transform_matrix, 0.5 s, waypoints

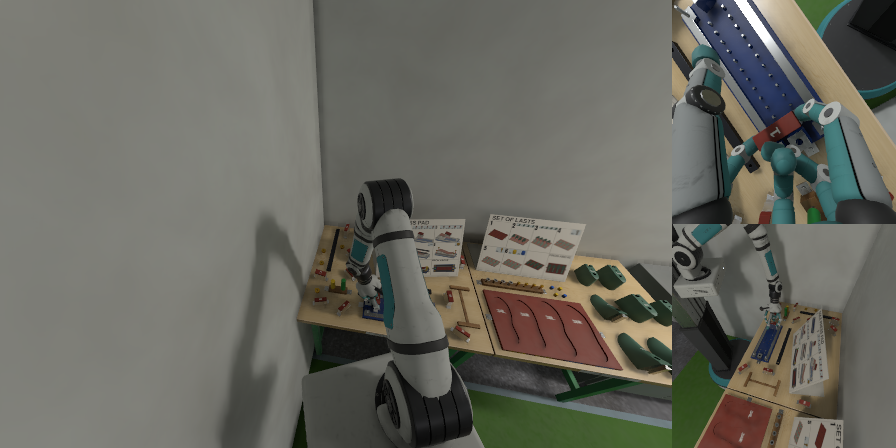R 458 -108 875, -14 -33 -93, 38 85 -36, 80, tips 0 -107 138, 34 -13 148, -9 -12 117, 13 -18 91, -33 -13 147. Base. Camera 23 168 1792, 70 -16 -69, -23 -97 0
matrix: -0.913 0.383 -0.140 0.458 0.408 0.851 -0.332 -0.108 -0.008 -0.360 -0.933 0.875; gripper: 0.080; thumb: 0.000 -0.107 0.138; index: 0.034 -0.013 0.148; middle: -0.009 -0.012 0.117; ring: 0.013 -0.018 0.091; little: -0.033 -0.013 0.147
base: 0.000 0.000 0.000

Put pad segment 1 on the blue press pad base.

matrix: -0.913 0.383 -0.140 0.460 0.408 0.851 -0.332 -0.106 -0.008 -0.360 -0.933 0.873; gripper: 0.081; thumb: 0.000 -0.107 0.139; index: 0.019 -0.011 0.143; middle: -0.010 -0.014 0.113; ring: 0.012 -0.017 0.093; little: -0.018 -0.011 0.142
